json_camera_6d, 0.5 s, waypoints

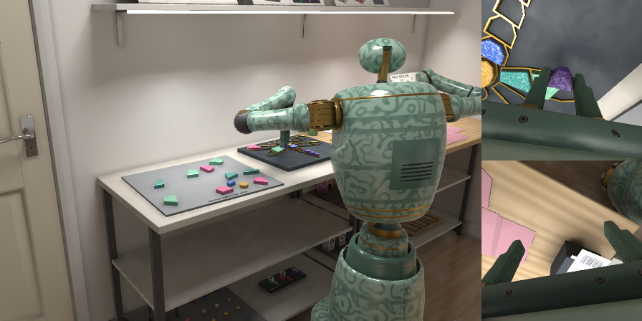R 825 -172 2009, -1 94 33, -25 32 -92, 110. L 199 -81 1961, 0 95 32, -49 28 -83, 33. Base. Camera 638, 0 -95 -32
{"right": {"position": [0.825, -0.172, 2.009], "rotation": [0.969, 0.085, -0.231, -0.246, 0.316, -0.916], "gripper": 0.110}, "left": {"position": [0.199, -0.081, 1.961], "rotation": [0.874, 0.157, -0.460, -0.486, 0.278, -0.828], "gripper": 0.033}, "base": [0.000, 0.000, 0.000]}

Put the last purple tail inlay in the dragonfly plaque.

{"right": {"position": [0.825, -0.171, 2.009], "rotation": [0.969, 0.087, -0.230, -0.246, 0.315, -0.917], "gripper": 0.110}, "left": {"position": [0.268, -0.091, 2.023], "rotation": [0.640, 0.244, -0.729, -0.768, 0.206, -0.606], "gripper": 0.029}, "base": [0.000, 0.000, 0.000]}
